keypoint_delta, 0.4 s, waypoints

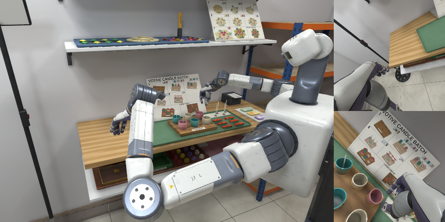R 252 530 1394, -4 100 5, -59 -6 80, 11, tips 15 28 124, 15 66 125, 7 43 74, -10 40 66, -21 39 59. L -138 439 780, 0 100 0, 73 0 -68, 96, tips 15 12 123, 21 -106 124, 4 -106 125, -12 -107 122, -28 -104 102. Base. Camera 675, 1 39 92, 100 -2 0

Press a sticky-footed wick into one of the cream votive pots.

R604516593502501497501500507t500500500i500499500m500500500r500500500l499500499 L500500500500500500500500500 B500500500
